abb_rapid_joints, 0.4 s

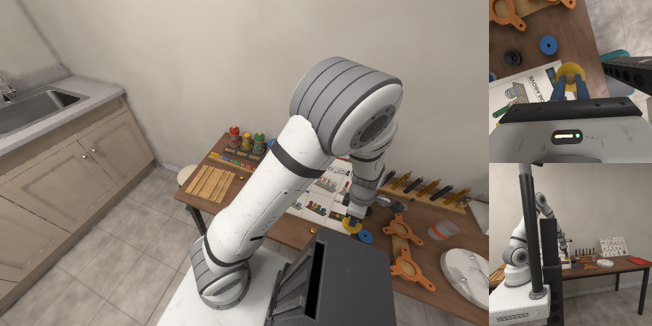R joints 130 25 118 -24 33 83, -289 -336 157, -24 6 -97, 24 97 0, 20. Torso joints 476. Base. Head -66 47. Camera -43 77 757, 28 -62 -73, -91 -41 0
MoveAbsJ [130.3,24.7,117.7,-23.6,33.2,83.2], vmax, fine, tool0;
g_MoveTo 19.9;
Set_torso [476.1];
Set_base [0.0,0.0,0.0];
Set_head [-65.8,47.0];

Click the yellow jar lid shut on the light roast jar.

MoveAbsJ [130.3,23.3,117.3,-22.6,34.8,81.9], vmax, fine, tool0;
g_MoveTo 0.0;
Set_head [-65.7,47.0];
